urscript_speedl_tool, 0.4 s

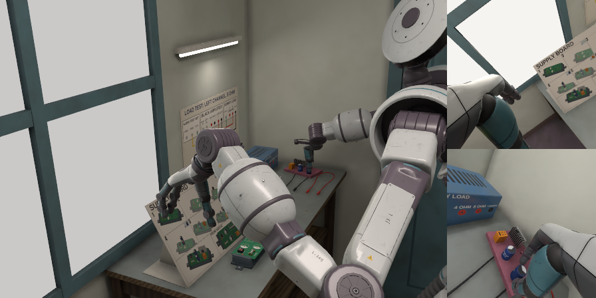R 408 852 2204, 1 100 7, 6 -7 100, 18, tips 21 31 153, 23 85 155, 9 55 93. L -112 563 1122, 0 100 0, 85 0 -53, 119, tips 21 14 152, 30 -130 154, 6 -130 154. Base. Camera 905, -1 32 95, 100 3 0

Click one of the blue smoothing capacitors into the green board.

speedl(in_tool([0.000, 0.000, 0.000, 0.00, 0.00, 0.00]), a=5) # right
rq_move(234) # right
set_thumb([0.000, 0.013, 0.000]) # right
set_index([0.003, -0.016, 0.000]) # right
set_middle([0.000, 0.000, 0.000]) # right
speedl(in_tool([0.000, 0.000, 0.000, 0.00, 0.00, 0.00]), a=5) # left
rq_move(0) # left
set_thumb([0.000, 0.000, 0.000]) # left
set_index([0.000, 0.000, 0.000]) # left
set_middle([0.000, 0.000, 0.000]) # left
set_base([0.000, 0.000, 0.000])
